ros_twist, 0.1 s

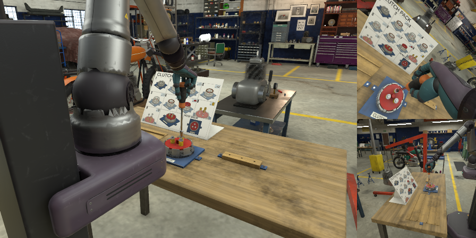R 529 170 239, -1 1 -100, 99 12 -1, 22, tips 14 27 124, 25 64 125, 6 65 125, -11 42 56, -22 42 51. Base. Camera -222 -419 489, 73 59 -34, 63 -78 0

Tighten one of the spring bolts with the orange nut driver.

twist: {linear: {x: -0.004, y: 0.002, z: 0.001}, angular: {x: 0.02, y: 0.00, z: -0.85}}
gripper: {position: 0.008}
thumb: {thumb_x: 0.000, thumb_y: 0.000, thumb_z: 0.000}
index: {index_x: 0.000, index_y: 0.000, index_z: 0.000}
middle: {middle_x: 0.000, middle_y: 0.000, middle_z: 0.000}
ring: {ring_x: 0.000, ring_y: 0.000, ring_z: 0.000}
little: {little_x: 0.000, little_y: 0.000, little_z: 0.000}
cmd_vel: {linear: {x: 0.000, y: 0.000}, angular: {z: 0.00}}
